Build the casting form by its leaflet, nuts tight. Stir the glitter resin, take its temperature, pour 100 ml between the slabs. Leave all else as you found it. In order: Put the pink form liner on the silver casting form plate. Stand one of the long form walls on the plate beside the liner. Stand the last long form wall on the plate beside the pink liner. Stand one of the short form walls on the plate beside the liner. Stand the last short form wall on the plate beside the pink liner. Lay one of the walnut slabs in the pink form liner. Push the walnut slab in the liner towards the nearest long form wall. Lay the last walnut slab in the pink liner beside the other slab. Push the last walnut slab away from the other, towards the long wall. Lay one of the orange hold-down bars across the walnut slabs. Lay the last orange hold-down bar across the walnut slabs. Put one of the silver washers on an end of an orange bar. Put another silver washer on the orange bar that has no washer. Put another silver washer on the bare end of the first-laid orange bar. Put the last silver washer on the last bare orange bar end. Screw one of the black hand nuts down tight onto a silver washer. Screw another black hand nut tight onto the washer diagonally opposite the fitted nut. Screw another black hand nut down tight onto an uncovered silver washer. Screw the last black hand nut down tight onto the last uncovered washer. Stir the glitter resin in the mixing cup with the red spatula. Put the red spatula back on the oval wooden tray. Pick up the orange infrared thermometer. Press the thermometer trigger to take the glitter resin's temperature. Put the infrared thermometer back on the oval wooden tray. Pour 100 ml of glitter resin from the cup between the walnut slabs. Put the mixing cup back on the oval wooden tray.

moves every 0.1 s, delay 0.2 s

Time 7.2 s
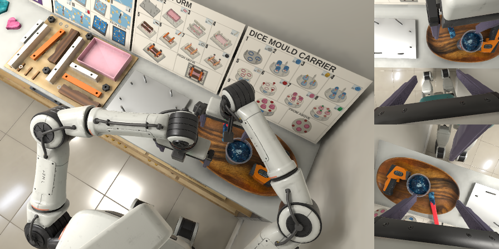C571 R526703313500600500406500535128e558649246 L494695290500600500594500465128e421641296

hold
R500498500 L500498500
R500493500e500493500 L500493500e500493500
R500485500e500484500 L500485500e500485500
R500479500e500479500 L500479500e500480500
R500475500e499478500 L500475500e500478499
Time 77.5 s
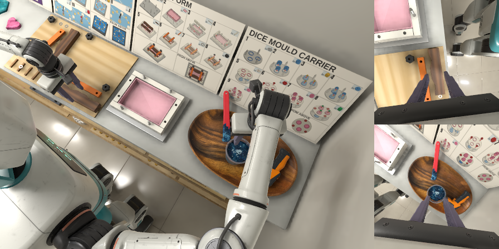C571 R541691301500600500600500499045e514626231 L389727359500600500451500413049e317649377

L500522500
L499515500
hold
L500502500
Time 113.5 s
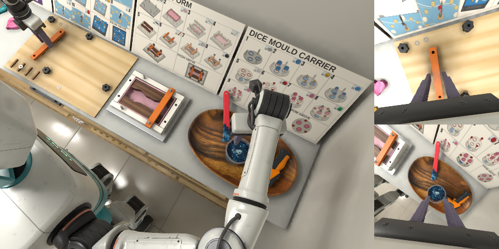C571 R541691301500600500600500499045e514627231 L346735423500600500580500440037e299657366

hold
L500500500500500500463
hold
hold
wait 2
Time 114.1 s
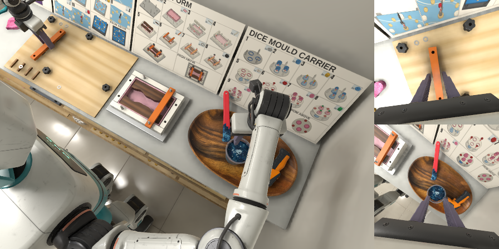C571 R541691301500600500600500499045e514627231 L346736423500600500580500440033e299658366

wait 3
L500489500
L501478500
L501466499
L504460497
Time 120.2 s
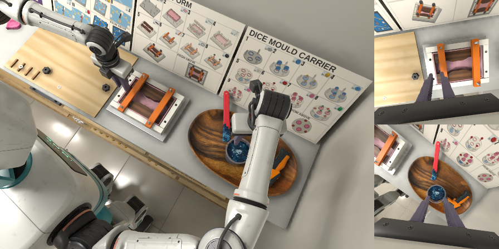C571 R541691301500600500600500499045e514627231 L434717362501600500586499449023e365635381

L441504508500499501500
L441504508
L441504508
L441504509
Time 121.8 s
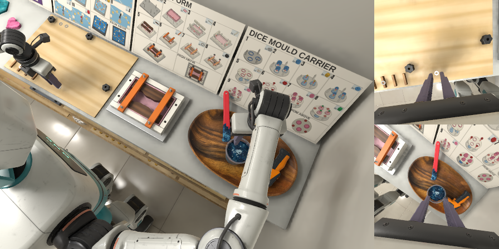C571 R541691301500600500600500499045e514627231 L364731372500600500587500450023e291662357

L500518500
L500512501
L500506500
hold
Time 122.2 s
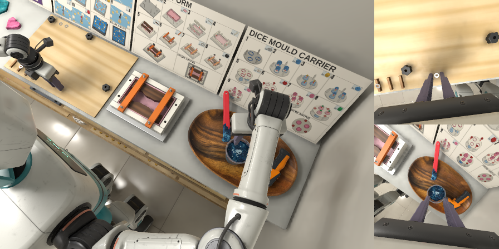C571 R541691301500600500600500499045e514627231 L364738372500600500587500450023e291662358

L500501500500499500489
hold
L500501500500500500500
hold
hold
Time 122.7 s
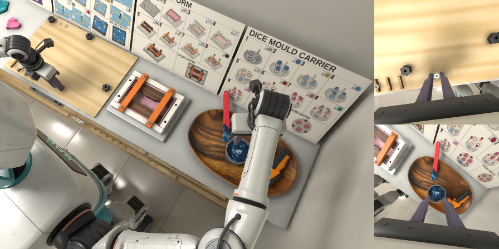C571 R541691301500600500600500499045e514627231 L364738372500600500587500451023e291662358

hold
hold
L500501499500500500497
hold
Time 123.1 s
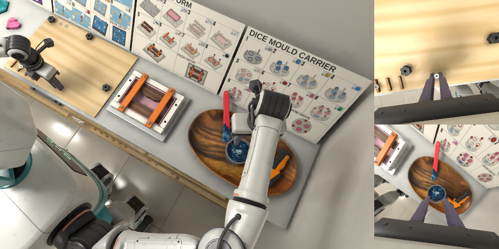C571 R541691301500600500600500499045e514627231 L365738372500600500587500451014e291662358

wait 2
L500492500
L500482500
L500470500
L502463500
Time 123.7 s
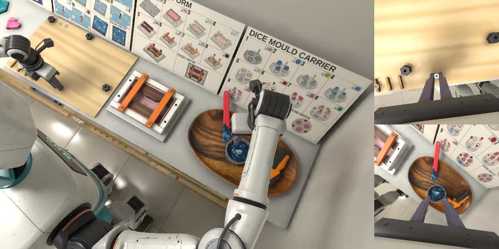C571 R541691301500600500600500499045e514627231 L364737372500600500587500451014e291662358

L513463499
L527468497
L542481496
L552494496e549466537
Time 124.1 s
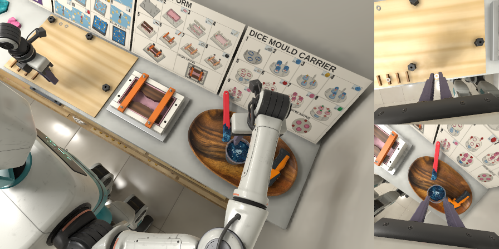C571 R541691301500600500600500499045e514627231 L367723372500600501587500451014e293660359

L557500496
L557500496
L557500494
L558500495
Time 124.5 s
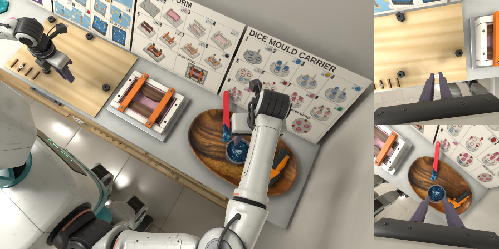C571 R541691301500600500600500499045e514627231 L388718370499600500587501451014e314647375

L558501495e559486510
L558501495
L557500496
L557500496
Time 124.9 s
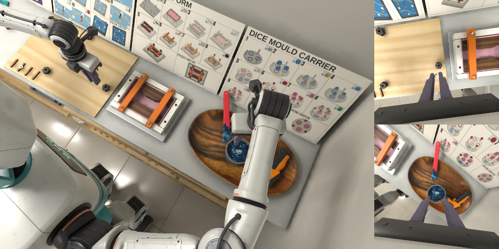C571 R541691301500600500600500499045e514627231 L413718368499600500587501451014e341639382

L557501496
L558500496e554500489
L558500496e552501485
L557500496e551506482
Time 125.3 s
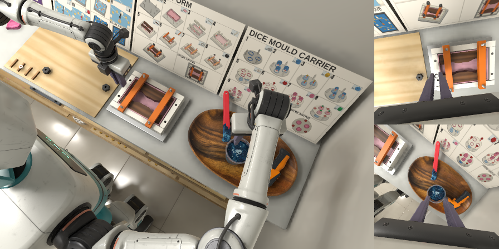C571 R541691301500600500600500499045e514627231 L437718365499600500587501451014e366638381

L557501497e550509478
L556501497e549511474
L552502497e546513471
L546504498e540514470
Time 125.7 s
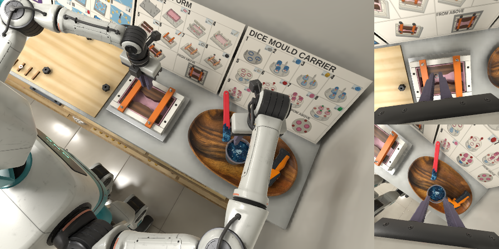C571 R541691301500600500600500499045e514627231 L462718363499600500587501451014e389640373

L528507500e524510480
L510508502
L501506504
hold
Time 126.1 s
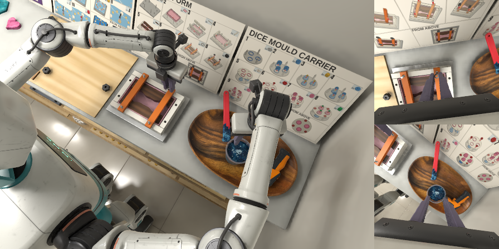C571 R541691301500600500600500499045e514627231 L481719360499600499587501451014e407646360

hold
hold
L500501500
L500502500
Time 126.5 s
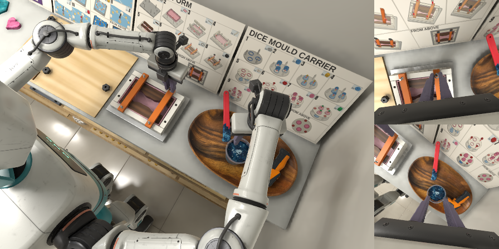C571 R541691301500600500600500499045e514627231 L481721361500600500587500451014e406647361

L500504500
L500505500
L500504500
hold
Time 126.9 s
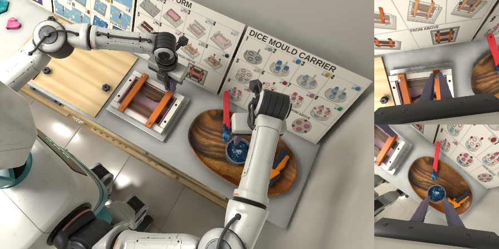C571 R541691301500600500600500499045e514627231 L481722361500600500587500451014e406647361

hold
hold
L500502501
L500504501
L500506500
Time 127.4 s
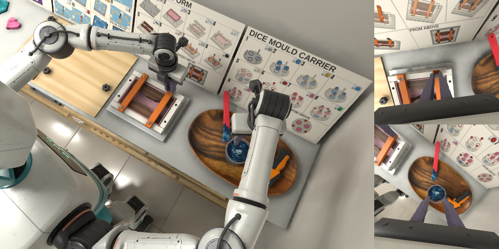C571 R541691301500600500600500499045e514627231 L481723361500600500587500451014e406648361

L500506500
hold
hold
hold
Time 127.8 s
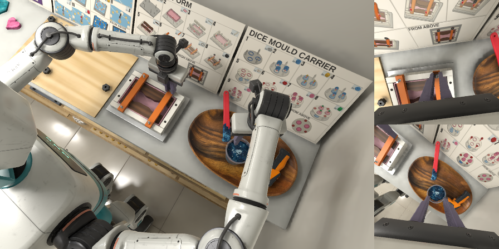C571 R541691301500600500600500499045e514627231 L481725361500600500587500451014e407649361

L500500500500500500510
L500500500500500500508
hold
hold
hold
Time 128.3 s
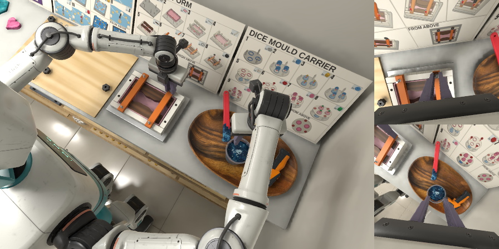C571 R541691301500600500600500499045e514627231 L481725361500600500587500451023e407649361

hold
L500495500
L500485500
L492480506500501500500
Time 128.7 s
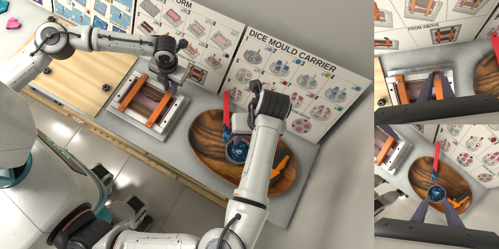C571 R541691301500600500600500499045e514627231 L481725361500600500587500451022e407649361

L478481515500504500500
L465487525500507500500e466486526
L457496532500508500500e458491529
L453501534499508500500e455496528
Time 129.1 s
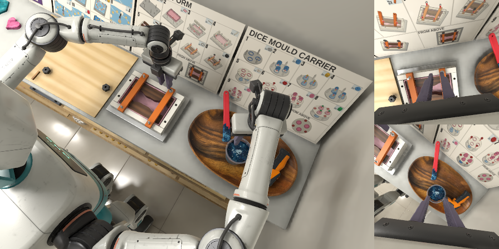C571 R541691301500600500600500499045e514627231 L475717366500600501585500447022e402645365

L452502534499509501500e454499524
L452502534500509501500e455500520
L452502534500509501500e455501516
L452502535500509501500e456503513
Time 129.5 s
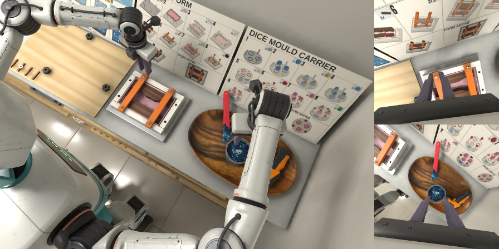C571 R541691301500600500600500499045e514627231 L455717381501600500577500436022e382642377

L452502535500509501500e456502509
L452502534500509501500
L452502534500509501500
L452502535500508501500
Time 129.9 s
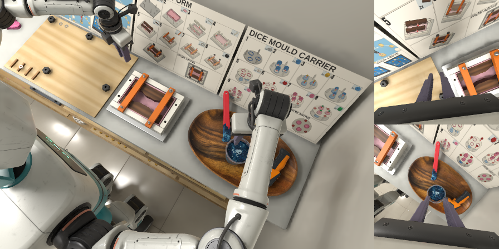C571 R541691301500600500600500499045e514627231 L433718396501600500568500426022e362643383

L452502535500508501500e464504499
L453502535500509500500e468504498
L453502534500509500500e470505497
L452502534500509501500e474504496
